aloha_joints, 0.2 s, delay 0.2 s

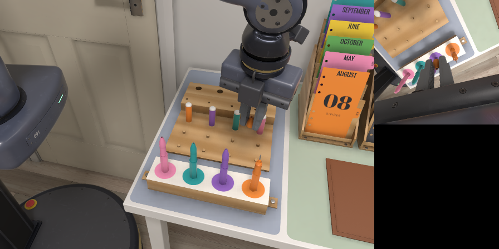R joints 7 49 66 7 65 -75, 604 -39 181, 0 11 -99, 91 -41 -4, 12. Torso joints 545. Base. Camera 535 -436 537, -8 72 -69, 100 10 -2
[0.116, 0.858, 1.158, 0.117, 1.135, -1.310, 0.11, 0.545, 0.000, 0.000, 0.000]

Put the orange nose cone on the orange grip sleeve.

[0.188, 0.953, 1.045, 0.142, 1.164, -1.747, 0.08, 0.545, 0.000, 0.000, 0.000]
